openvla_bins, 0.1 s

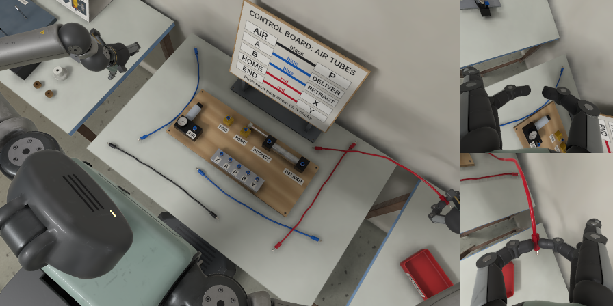R 596 130 894, 13 -29 95, 73 -62 -29, 6, tips 0 -13 128, 23 87 141, 0 11 132, -23 79 145. L -345 -329 1093, 8 -30 95, 84 -49 -23, 17, tips 0 18 129, 23 -95 135, 0 -16 131, -23 -95 135. Base. Camera 1182, -1 -30 -95

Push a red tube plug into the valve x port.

119 134 125 126 128 130 0 128 128 128 128 128 128 128 128 128 128 128 128 128 128 128 128 128 128 34 128 128 128 128 128 128 128 128 128 128 128 128 128 128 128
